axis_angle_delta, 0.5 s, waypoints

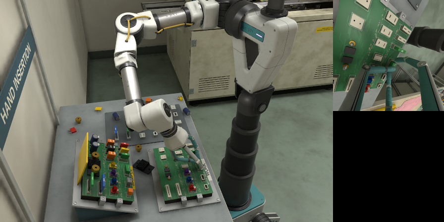R 323 104 46, -45 13 -89, -83 32 46, 39, tips 0 18 188, 26 14 200, -26 16 201. Base. Camera 758 748 892, -35 -71 -61, -89 45 -1

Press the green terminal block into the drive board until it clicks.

position: 0.0 -0.1 -0.7; gripper: 3.8; thumb: 0.0 0.0 0.0; index: 0.0 0.0 -0.1; middle: 0.1 -0.2 -0.1
